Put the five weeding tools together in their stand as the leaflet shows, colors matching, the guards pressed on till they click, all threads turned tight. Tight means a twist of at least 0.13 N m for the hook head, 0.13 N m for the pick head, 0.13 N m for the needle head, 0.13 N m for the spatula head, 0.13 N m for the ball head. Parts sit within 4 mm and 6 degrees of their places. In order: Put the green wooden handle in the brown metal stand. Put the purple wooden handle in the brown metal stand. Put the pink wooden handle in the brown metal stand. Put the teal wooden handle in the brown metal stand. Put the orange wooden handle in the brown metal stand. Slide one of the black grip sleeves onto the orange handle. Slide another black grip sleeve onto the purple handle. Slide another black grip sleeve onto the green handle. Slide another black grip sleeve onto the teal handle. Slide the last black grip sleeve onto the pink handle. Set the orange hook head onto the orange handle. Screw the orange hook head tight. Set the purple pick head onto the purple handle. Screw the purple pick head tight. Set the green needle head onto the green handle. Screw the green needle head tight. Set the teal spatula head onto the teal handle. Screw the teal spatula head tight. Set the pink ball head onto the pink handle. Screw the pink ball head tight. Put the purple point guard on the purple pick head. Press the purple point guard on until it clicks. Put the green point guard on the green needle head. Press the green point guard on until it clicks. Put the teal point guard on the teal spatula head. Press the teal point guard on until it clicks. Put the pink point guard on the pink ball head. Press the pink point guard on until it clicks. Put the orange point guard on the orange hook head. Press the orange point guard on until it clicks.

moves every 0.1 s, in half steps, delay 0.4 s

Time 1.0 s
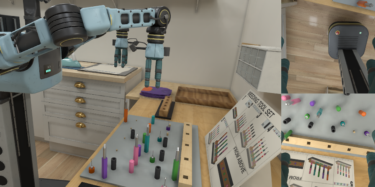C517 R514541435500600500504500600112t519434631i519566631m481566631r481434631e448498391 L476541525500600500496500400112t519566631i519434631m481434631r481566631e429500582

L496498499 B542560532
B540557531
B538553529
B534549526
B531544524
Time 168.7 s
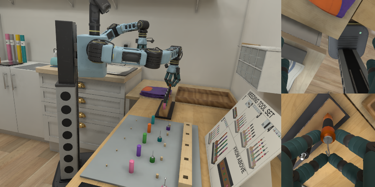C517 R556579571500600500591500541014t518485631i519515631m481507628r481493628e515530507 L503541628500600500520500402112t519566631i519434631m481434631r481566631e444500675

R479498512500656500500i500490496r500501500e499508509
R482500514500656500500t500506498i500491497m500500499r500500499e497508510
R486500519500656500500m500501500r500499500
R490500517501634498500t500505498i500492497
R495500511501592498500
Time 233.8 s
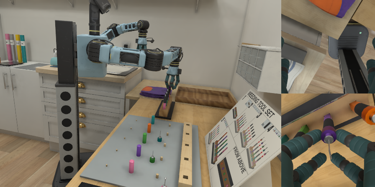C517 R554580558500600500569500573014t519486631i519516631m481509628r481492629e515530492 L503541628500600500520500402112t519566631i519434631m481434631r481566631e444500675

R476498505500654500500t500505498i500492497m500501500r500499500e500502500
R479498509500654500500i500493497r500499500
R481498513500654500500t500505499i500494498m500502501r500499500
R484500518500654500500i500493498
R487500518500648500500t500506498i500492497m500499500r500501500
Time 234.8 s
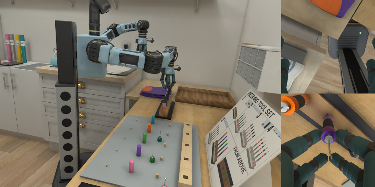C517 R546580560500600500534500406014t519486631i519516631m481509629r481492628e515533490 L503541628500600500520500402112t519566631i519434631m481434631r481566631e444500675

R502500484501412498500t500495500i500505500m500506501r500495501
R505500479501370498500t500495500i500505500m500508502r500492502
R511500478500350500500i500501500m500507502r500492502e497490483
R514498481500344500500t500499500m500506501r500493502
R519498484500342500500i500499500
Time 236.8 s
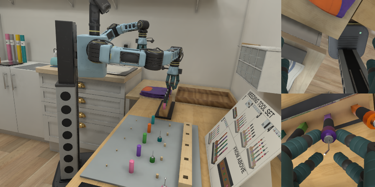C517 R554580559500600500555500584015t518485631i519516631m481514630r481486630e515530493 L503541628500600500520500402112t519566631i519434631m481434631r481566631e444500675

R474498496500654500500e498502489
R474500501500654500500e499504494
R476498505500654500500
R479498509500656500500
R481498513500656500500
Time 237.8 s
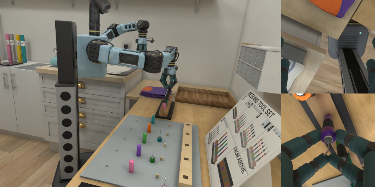C517 R547580558500600500569500427014t518486630i519515631m481507627r481493627e515532489 L503541628500600500520500402112t519566631i519434631m481434631r481566631e444500675

R497498500501516498500t500499500i500501500m500501500r500499500
Rt500497500i500503500m500503500r500497500
Rt500496500i500504500m500504500r500496500
hold
Ri500501500m500506501r500494501
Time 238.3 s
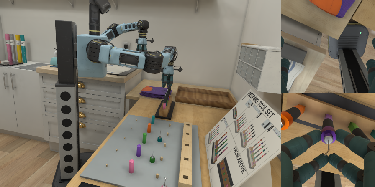C517 R546580561500600500507500400014t518485630i519516631m481507627r481493627e515533491 L503541628500600500520500402112t519566631i519434631m481434631r481566631e444500675

Rt500499500i500501500m500507502r500493502
Rm500507503r500493503
R500500497500492500500t500499500m500506502r500494502
R501500491500452500500r500496502
R502500484500406500500m500503501r500497501
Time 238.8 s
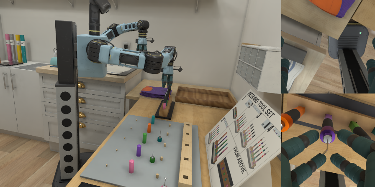C517 R546580561500600500503500400023t518481631i519520631m481512628r481489628e515533491 L503541628500600500520500402112t519566631i519434631m481434631r481566631e444500675

R505498479500368500500
R509498477500350500500e499490487
R514498481500344500500e500490493
R519498484500342500500e501488498
R521500488500342500500e502490504
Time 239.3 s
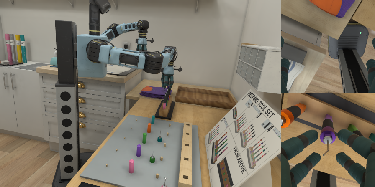C517 R546580560500600500522500403024t518480631i519520631m481519631r481481631e515533491 L503541628500600500520500402112t519566631i519434631m481434631r481566631e444500675

R522500494500342500500e503488510
R523500499500342500500
R522498504500342500500
R519498508500342500500
R516498512500350500500t500504500i500496500m500495500r500504500
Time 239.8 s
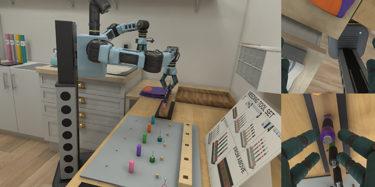C517 R549580557500600500595500469025t518480631i519520631m481520631r481480631e515532489 L503541628500600500520500402112t519566631i519434631m481434631r481566631e444500675

R510498510500392500500
R504500505501442498500t500504500i500496500m500495500r500504500
Rt500499500i500499500m500499500r500501500
R497500498501504498500t500503499i500495498m500494498r500505498
R493498493500546500500t500507498i500490497m500489496r500510497e501496498
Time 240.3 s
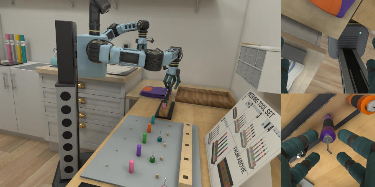C517 R553580558500600500574500568023t518480631i519520631m481520631r481480631e515530492 L503541628500600500520500402112t519566631i519434631m481434631r481566631e444500675

R489498487500592500500t500509497i500487495m500487495r500512495e500498490
R483498486500628500500r500509497e499498484
R478498486500646500500i500488496
R474498491500652500500
R474498496500654500500
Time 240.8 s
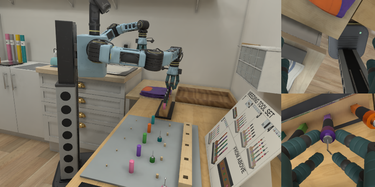C517 R554580559500600500559500581015t518484630i519515630m481511630r481487629e515530492 L503541628500600500520500402112t519566631i519434631m481434631r481566631e444500675

R474500501500654500500
R476498505500654500500e500506503
R479498509500654500500e501502506
R479498515500654500500
R484500518500654500500
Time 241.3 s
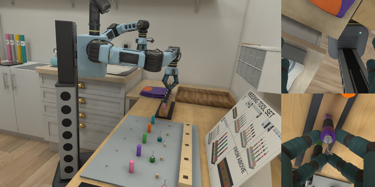C517 R550580557500600500600500502014t518485630i519515630m481506628r481493628e515531489 L503541628500600500520500402112t519566631i519434631m481434631r481566631e444500675

R489500519500648500500
R492500514500610500500
R494498508501564498500t500506498i500491497m500497499r500503499
R498498503501530498500t500502500i500497499m500499500r500501500
R498498499501506498500t500499500i500501500m500501500r500499500
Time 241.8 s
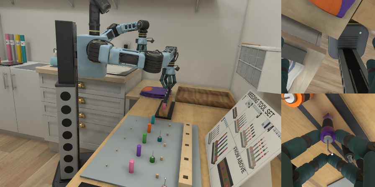C517 R547580559500600499552500415014t518485630i519515630m481506628r481493628e515532490 L503541628500600500520500402112t519566631i519434631m481434631r481566631e444500675

R500500493500462500500t500497500i500503500m500503500r500497500
R502500484500412500500t500496500i500504500m500504500r500496500e500492490
R505500479500370500500e499490484
R511498478500350500500t500499500m500507501r500494501e499486484
R514498481500344500500m500508502r500493502
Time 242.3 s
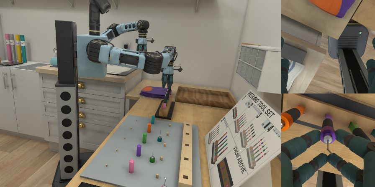C517 R546580561500600500506500400016t518484631i519516631m481506628r481492628e515534491 L503541628500600500520500402112t519566631i519434631m481434631r481566631e444500675

R517498483500342500500t500499500i500501500m500508502r500493502
R521498488500342500500m500506502r500495502
R522498494500342500500r500496501
R523498499500342500500m500503501e502492514
R522500504500342500500e505486521
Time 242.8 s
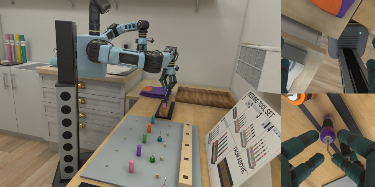C517 R547580558500600500574500432023t518481631i519520631m481514629r481486629e515532489 L503541628500600500520500402112t519566631i519434631m481434631r481566631e444500675

R520500510500342500500
R516500512500350500500t500504500i500496500m500496500r500504500
R510498510500392500500
R505498504500442500500t500504500i500496500m500495500r500504500
Rt501500500i500499500m500499500r500501500
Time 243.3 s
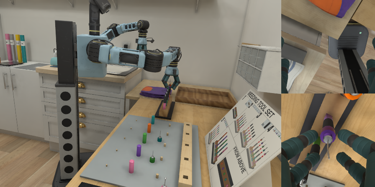C517 R552580557500600500595500532025t518479631i519520631m481520631r481480631e515531490 L503541628500600500520500402112t519566631i519434631m481434631r481566631e444500675

R498498496500504500500t500503499i500494498m500495498r500505498
R493498493500546500500t500506498i500490497m500490497r500510497
R488498489500592500500t500508497i500487495m500488495r500512495
R482498487501628498500r500509497e499504484
R477500488501646498500t500508498m500495498e498502482
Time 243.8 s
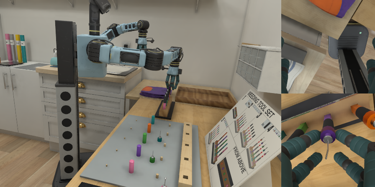C517 R554580559500600500555500584017t518483631i519517631m481516631r481484631e515530493 L503541628500600500520500402112t519566631i519434631m481434631r481566631e444500675

R474500491500652500500i500488496
R474500496500654500500
R474500501500654500500
R476500505500654500500
R479500509500654500500e501504506
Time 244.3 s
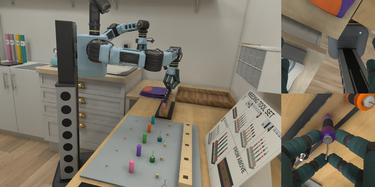C517 R552580557500600500591500542014t518485630i519515630m481506627r481493627e515531490 L503541628500600500520500402112t519566631i519434631m481434631r481566631e444500675

R481498513500654500500
R484500518500654500500
R489500519500648500500t501506498i500489496m500498500r500502500
R492500514500608500500
R495498506500564500500t500505498i500492497m500499499r500501499
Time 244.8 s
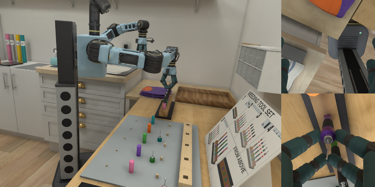C517 R548580558500600500582500443014t518485631i519515631m481506628r481493628e515532489 L503541628500600500520500402112t519566631i519434631m481434631r481566631e444500675

R498498503500530500500t500502499i500497499m500499499r500501499
R497498500501516498500t499499500i500501500m500501500r500499500
Rt500497500i500503500m500503500r500497500
Rt500496500i500504500m500504500r500495500
R498500499500502500500m500504500r500496500
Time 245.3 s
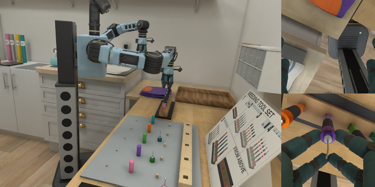C517 R546580561500600500511500401014t519485631i519515631m481507628r481493628e515533491 L503541628500600500520500402112t519566631i519434631m481434631r481566631e444500675

Rm500506501r500494501
Rm500507502r500493502
Ri500501500m500507502r500493502
R500498497500492500500t500499500m500506502r500495502
R500498490500452500500r500496501
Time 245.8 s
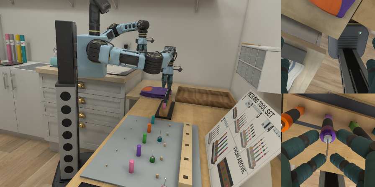C517 R546580561500600500504500400022t518481631i519519631m481510628r481489628e515534491 L503541628500600500520500402112t519566631i519434631m481434631r481566631e444500675

R502498484500406500500r500498501e499488487
R505498479500368500500
R511498478500352500500
R514500481500346500500
R519500484500344500500m500501500
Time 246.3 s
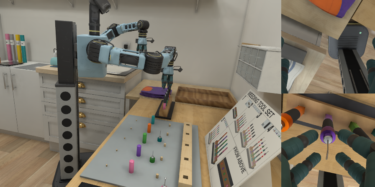C517 R546580561500600500509500400025t518479631i519520631m481519630r481481630e515534491 L503541628500600500520500402112t519566631i519434631m481434631r481566631e444500675

R521500488500342500500e500494500
R523498492500342500500e503490510
R521498498500342500500e503486512
R522498504500342500500
R520500510500342500500
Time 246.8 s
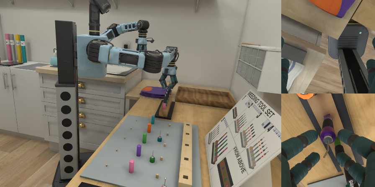C517 R548580557500600500586500449025t518479631i519520631m481520631r481480631e515532489 L503541628500600500520500402112t519566631i519434631m481434631r481566631e444500675

R516498512500350500500t500504500i500495500m500496500r500505500
R510498510500392500500
R505498504500442500500t500504500i500495500m500496500r500505500
Ri500499500m500498500r500501500
R498498496500504500500t500503499i500495498m500495498r500505498
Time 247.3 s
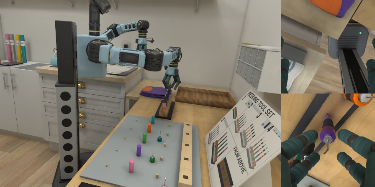C517 R553580557500600500586500550025t518479631i519520631m481521631r481480631e515530491 L503541628500600500520500402112t519566631i519434631m481434631r481566631e444500675

R493500493500546500500t500506498i500490496m500491497r500509496
R488500489500592500500t500508497i500487495m500489496r500512495e498498486
R482500487500628500500
R477498488500646500500i500487495m500494498
R474498491500652500500m500496499
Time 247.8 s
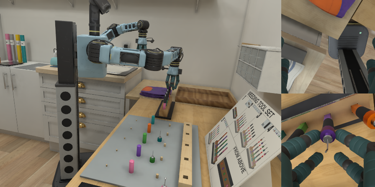C517 R554580559500600500555500583016t518483631i519516631m481516630r481485631e515530493 L503541628500600500520500402112t519566631i519434631m481434631r481566631e444500675

R474498496500652500500
R474500501500654500500e499504494
R476498505500654500500
R479498509500654500500
R481498513500654500500
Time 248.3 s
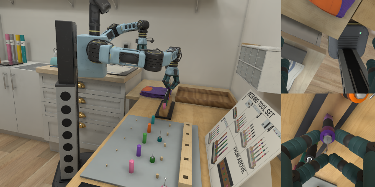C517 R551580557500600500598500522014t518485630i519514630m481507628r481494627e515531490 L503541628500600500520500402112t519566631i519434631m481434631r481566631e444500675

R484500518500654500500
R489500519500646500500
R491500516500608500500e501502513
R494498508500564500500t500506498i500491497m500497499r500503499
R498498503500530500500t500502500i500497499m500499500r500501500
